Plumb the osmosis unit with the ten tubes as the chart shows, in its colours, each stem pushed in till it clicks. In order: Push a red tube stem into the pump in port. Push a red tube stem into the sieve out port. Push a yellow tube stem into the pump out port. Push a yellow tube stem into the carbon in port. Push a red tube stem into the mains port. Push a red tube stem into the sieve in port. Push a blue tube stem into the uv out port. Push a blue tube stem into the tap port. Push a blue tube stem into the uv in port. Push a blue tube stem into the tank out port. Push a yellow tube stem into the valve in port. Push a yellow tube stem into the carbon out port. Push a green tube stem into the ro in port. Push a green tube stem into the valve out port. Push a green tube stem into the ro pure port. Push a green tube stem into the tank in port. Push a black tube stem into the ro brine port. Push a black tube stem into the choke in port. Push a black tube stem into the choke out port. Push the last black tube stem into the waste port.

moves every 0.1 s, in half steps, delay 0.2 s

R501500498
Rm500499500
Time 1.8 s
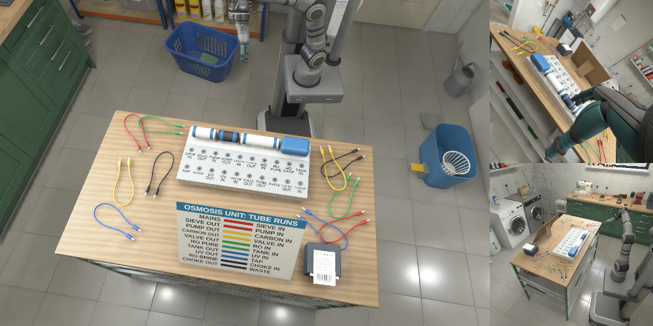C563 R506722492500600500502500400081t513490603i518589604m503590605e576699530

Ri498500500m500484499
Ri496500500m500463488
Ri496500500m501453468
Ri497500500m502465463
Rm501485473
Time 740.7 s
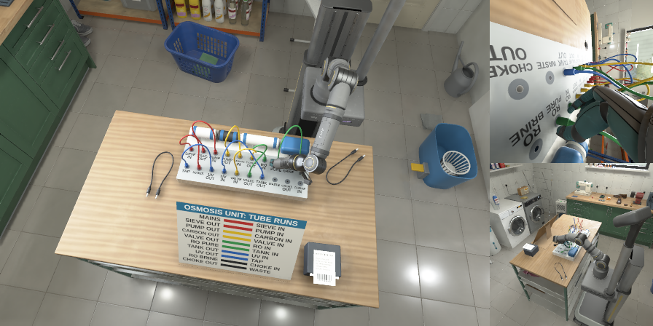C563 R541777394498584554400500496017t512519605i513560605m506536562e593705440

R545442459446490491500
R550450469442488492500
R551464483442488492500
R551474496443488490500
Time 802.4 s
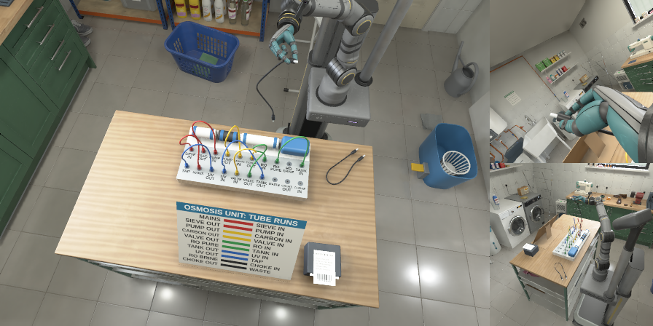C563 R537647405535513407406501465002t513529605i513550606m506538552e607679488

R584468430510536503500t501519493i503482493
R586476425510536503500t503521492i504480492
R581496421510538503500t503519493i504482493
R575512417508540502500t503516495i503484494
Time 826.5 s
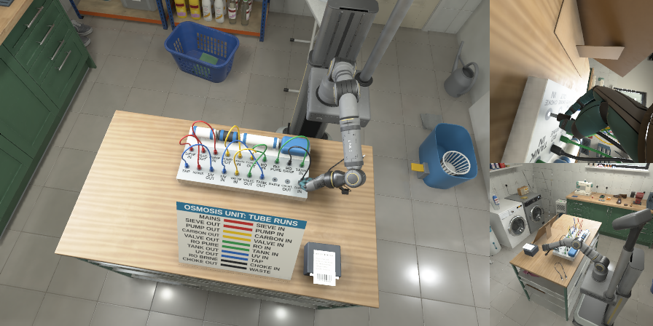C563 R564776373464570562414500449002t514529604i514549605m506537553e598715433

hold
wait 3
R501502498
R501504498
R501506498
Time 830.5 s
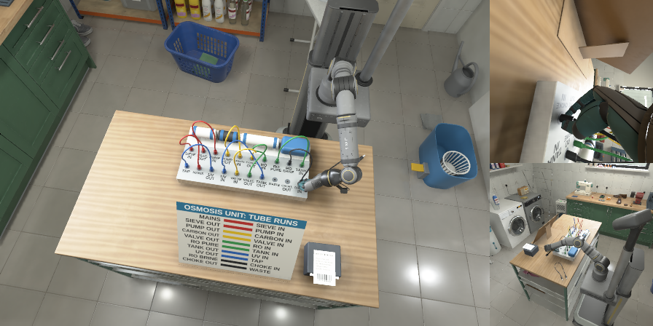C563 R564782374468579553414500449001t510530603i513549605m506537553e595712436

Rt504520492i504479490
Rt501507498i501492498
Rt500499500i500501500
Rt500499500i500501500
Rt500498500i500501500
Rt500498500i500501500
Rt501494500i500505499m500500501
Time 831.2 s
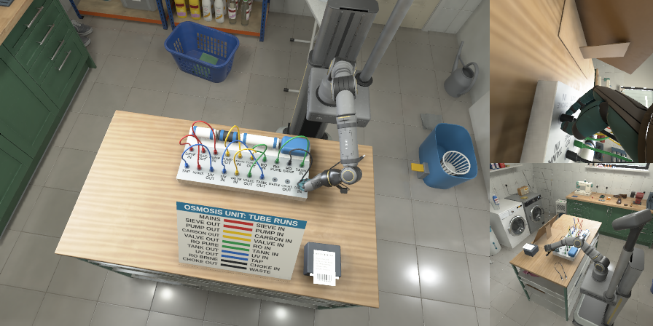C563 R564782374469579553414501449004t510528603i513552606m506537553e595712436

Rt502492500i500509499m500499504
Rt502493501m500499503
Ri500504500m499499506
R501498498m499500505
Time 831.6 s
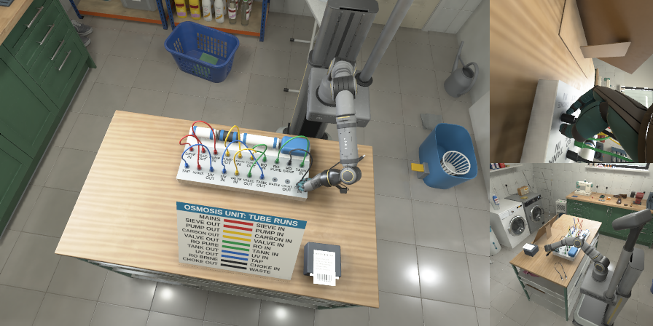C563 R564783374469578554414501449013t511521603i513558605m506537556e595712436

R504490493m500500505
R508478486
R521464479
R532454474499496496500
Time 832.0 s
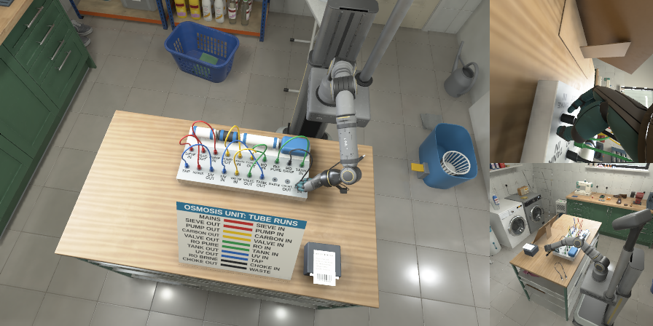C563 R564782373469579554414501449017t512518604i513561605m505536561e595712436

R547448474495486480500
R557446477491474464500
R565446483490466454500
R570450487489462449500
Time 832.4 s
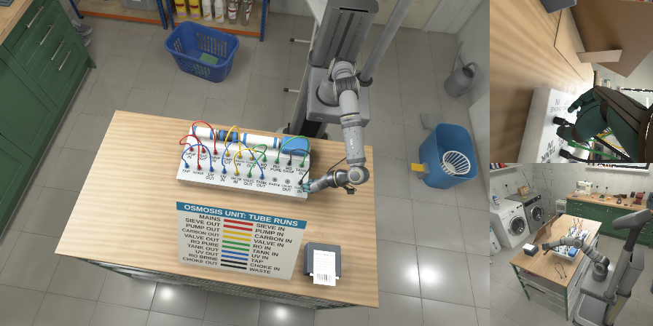C563 R570774369472581551417505445017t512518604i513560605m506536562e597709437

R573454492490462447500
R574460496488462447500
R578468503488462447500e466468546
R580476512490462447500
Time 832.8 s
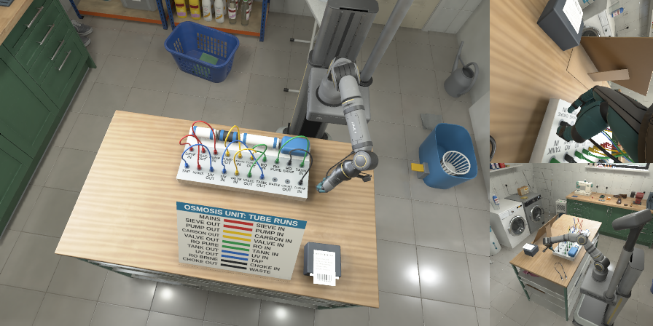C563 R584766366487590541436524427017t512519604i513560605m506536562e594701445

R583486523491462445500
R582498534491462445500
R581508544491462445500
R578518549491462445500
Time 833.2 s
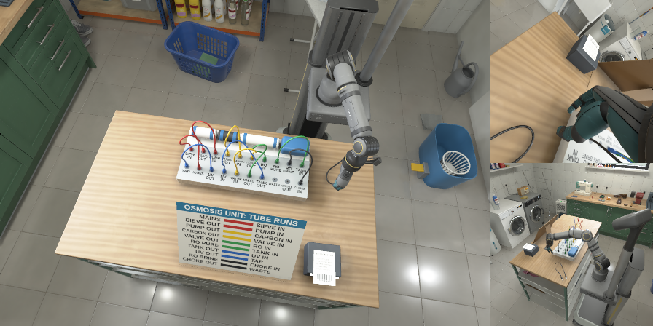C563 R599762369508593535464535413017t512518604i513560605m506536562e587696454

R575522552491464445500
R572524554491464445500e428526536
R572524554491464445500
R572526554489462445500
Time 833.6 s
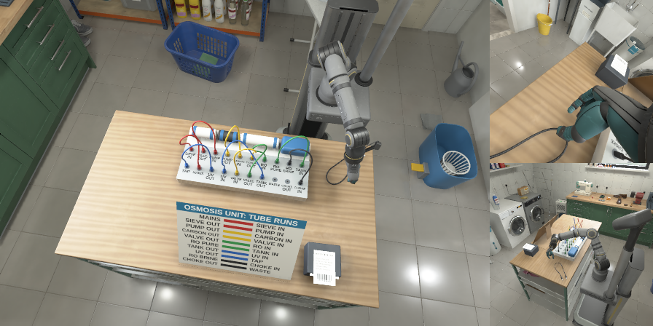C563 R613765377530589533497536407017t512518604i513560605m506536562e578696461

R572528554489462445500
R572532554489462445500
R573540556490462447500
R575548559491464450500
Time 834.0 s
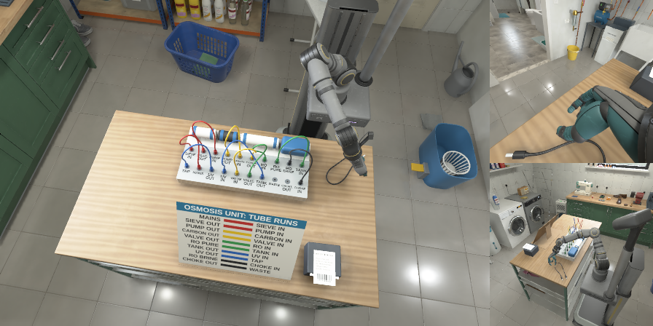C563 R627769387549579537528525408017t512518604i513560605m506536562e564708464

R570554559494470457500
R561556557494474463500
R547552547496480472500
R536540535495486480500
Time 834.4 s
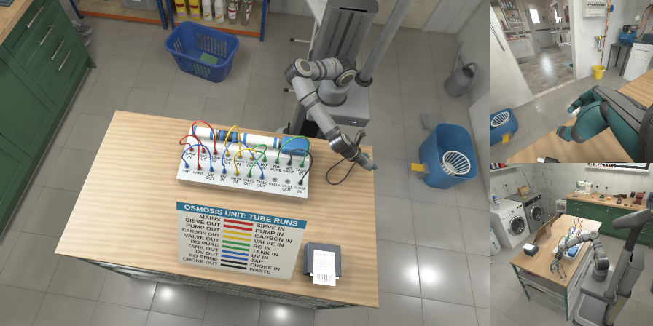C563 R640777397561565545552509415017t512518604i513560605m506536562e555727462

R521524521497492489500
hold
hold
hold
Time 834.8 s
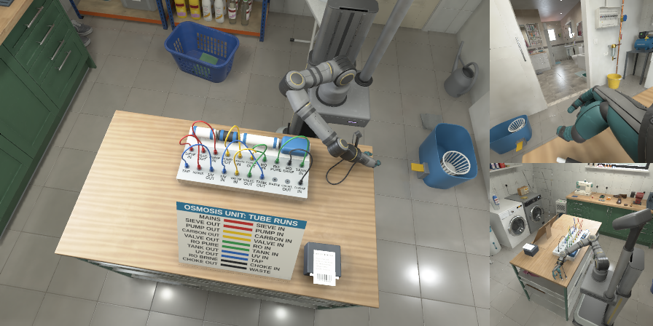C563 R646783403565559548560500420017t512518604i513560605m506536562e553736461

hold
B500491500
B501476499
B502462499
B502460499
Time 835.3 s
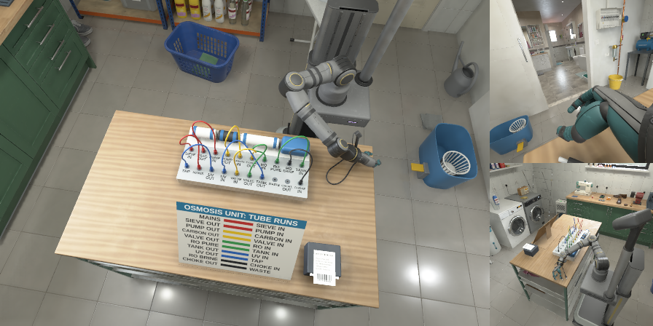C563 R645784404565559548560500420017t512519604i513560605m506536562e550736461

B501470499
B500486499
hold
hold
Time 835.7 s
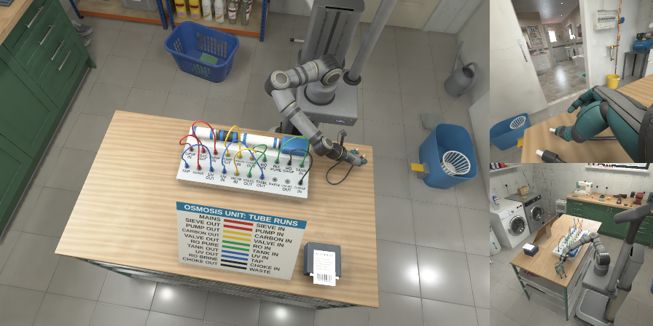C563 R629783405565559548559500420017t512518604i513560605m506536562e538736463

hold
hold
R502516501
R506534500
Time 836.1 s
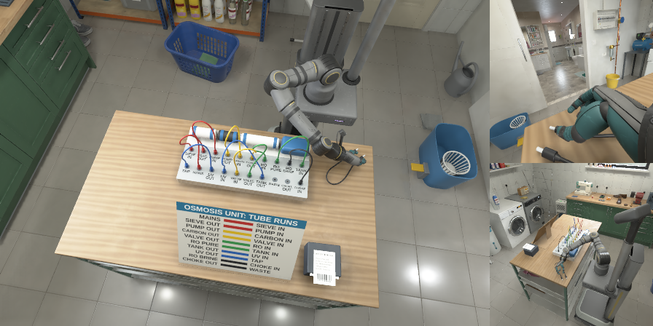C563 R630783405565559548559500420017t512518604i513560605m506536562e538736463

R515544506
R521542514
R520534516
R513528512
